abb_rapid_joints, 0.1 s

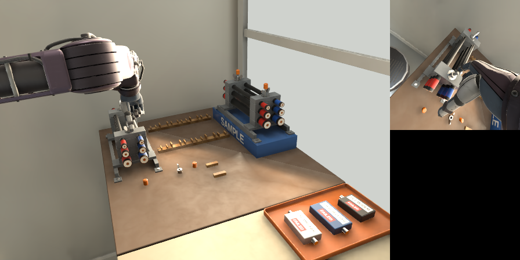R joints 97 36 -107 100 97 -57 -8, 478 -63 157, -10 -28 -96, 32 90 -29, 59, tips 13 -10 103, 19 86 105, 5 37 63, -9 33 56, -18 33 50. Torso joints 698. Base. Camera 197 -841 529, 49 75 -44, 82 -57 -7
MoveAbsJ [97.3,35.6,-106.9,100.2,96.5,-56.8,-8.0], vmax, fine, tool0;
g_MoveTo 59.1;
Set_thumb [12.7,-10.3,103.3];
Set_index [18.8,85.8,104.6];
Set_middle [5.4,36.9,62.6];
Set_ring [-8.5,33.4,55.5];
Set_little [-17.7,33.3,50.2];
Set_torso [697.9];
Set_base [0.0,0.0,0.0];

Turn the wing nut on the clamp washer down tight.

MoveAbsJ [97.2,36.8,-106.8,99.7,96.7,-57.2,-9.3], vmax, fine, tool0;
g_MoveTo 56.5;
Set_thumb [12.6,-10.4,103.4];
Set_index [14.8,79.9,106.6];
Set_middle [5.5,37.0,62.6];
Set_ring [-8.6,33.4,55.4];
Set_little [-17.5,33.3,50.4];
Set_base [0.0,-0.1,0.0];
